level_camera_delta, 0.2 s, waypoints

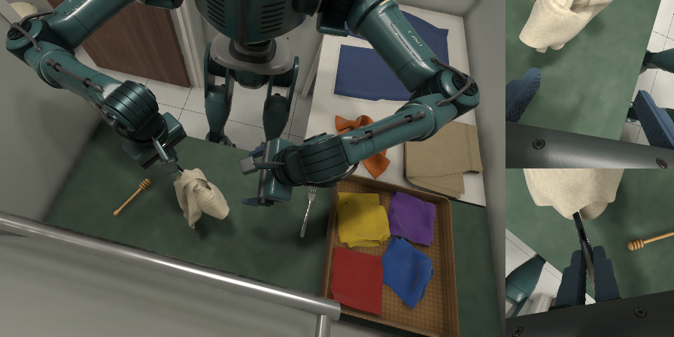R -176 522 219, 0 100 -1, -69 -1 -73, 10. L 20 491 166, -47 87 15, 13 -9 99, 99. Base. Camera 1530, 4 93 36, 100 -5 0

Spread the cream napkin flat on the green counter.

R503499509500515500490 L498507497499503505500 B500500500
